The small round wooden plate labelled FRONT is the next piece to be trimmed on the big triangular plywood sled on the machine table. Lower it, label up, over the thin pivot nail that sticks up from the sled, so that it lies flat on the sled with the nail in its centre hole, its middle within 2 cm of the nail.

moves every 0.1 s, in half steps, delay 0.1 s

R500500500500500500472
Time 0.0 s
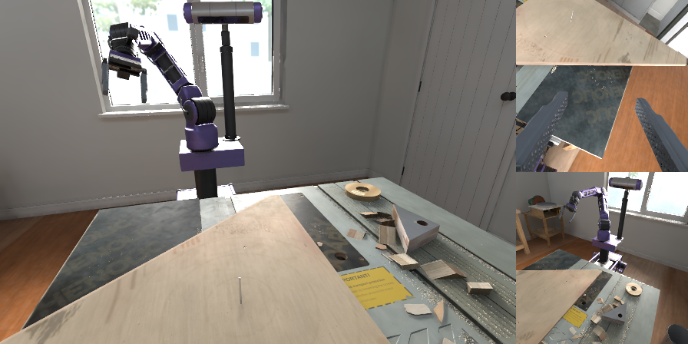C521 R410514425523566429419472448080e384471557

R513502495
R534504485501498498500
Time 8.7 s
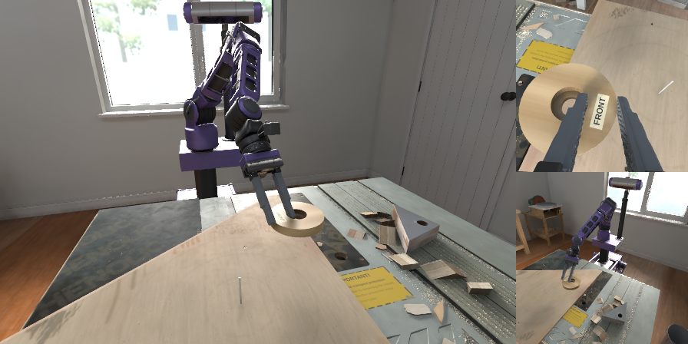C521 R505568355530571436409500458019e485479472

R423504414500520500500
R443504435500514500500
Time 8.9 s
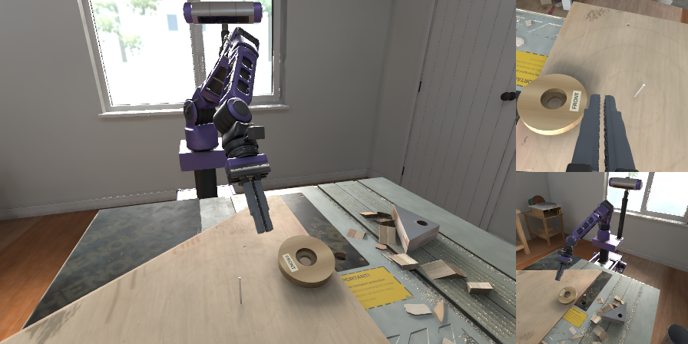C521 R497568345525572435406500465000e484484466

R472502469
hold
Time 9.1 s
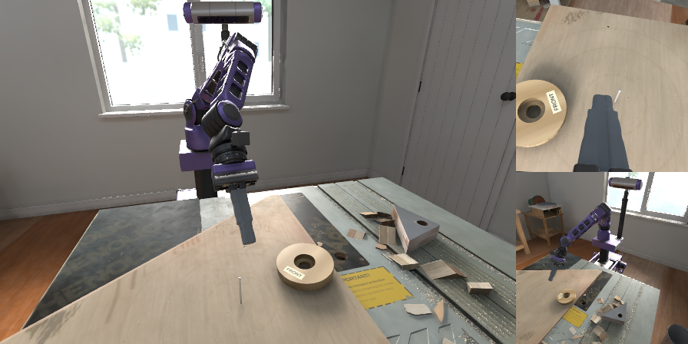C521 R493569342523572434406500467000e483486463

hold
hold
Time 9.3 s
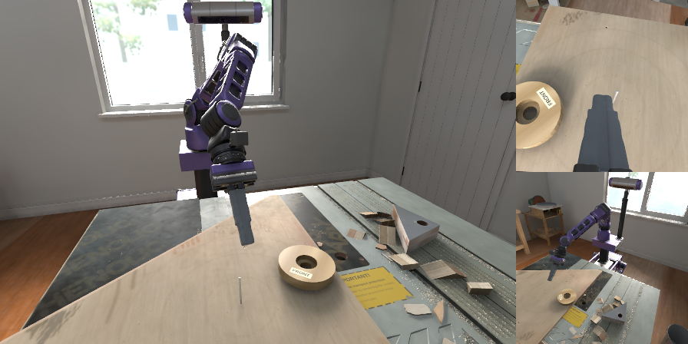C521 R493569342523572434406500467000e483486463

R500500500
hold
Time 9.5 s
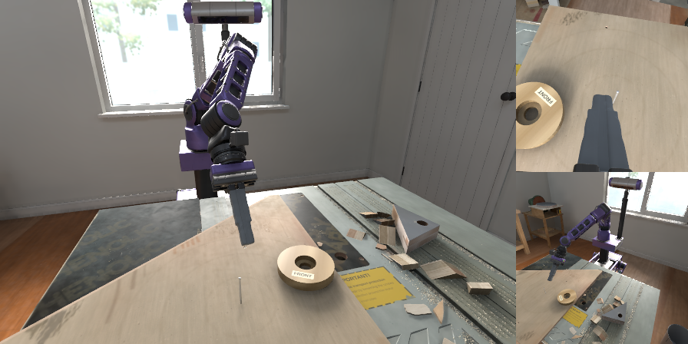C521 R493569342523572434406500467000e483486463

hold
R504500501500500500540
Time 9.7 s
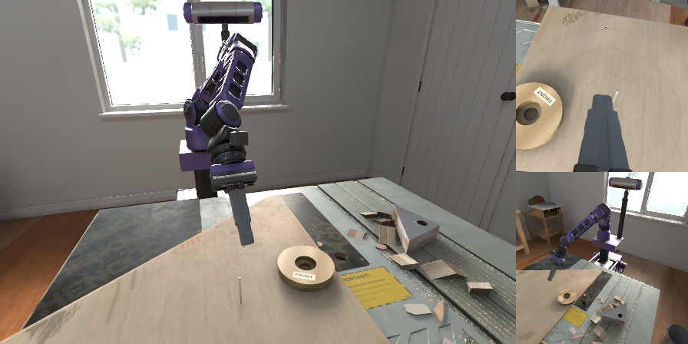C521 R493569341523572434406500467000e483486463

R522500507500498500540
R542500514500496500540
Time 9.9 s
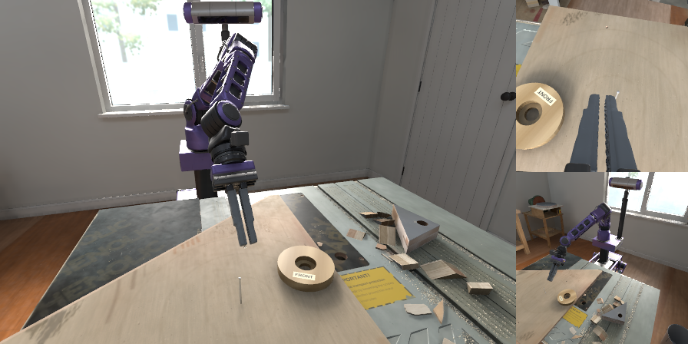C521 R495569342524572434406500466021e484486464

R554502517500494500531
R556506516500494500500
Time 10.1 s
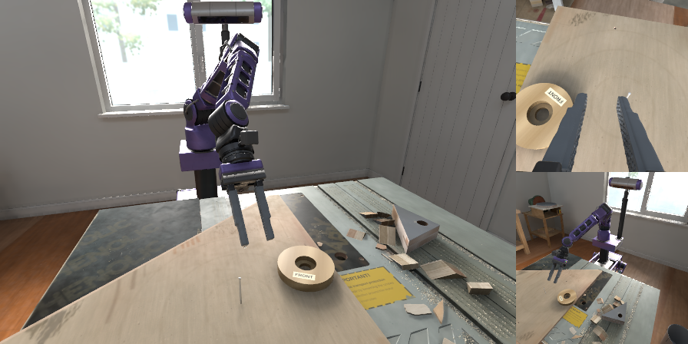C521 R501569344525572435407500464049e486486465

R553516514500494500500
R549526514500494500500
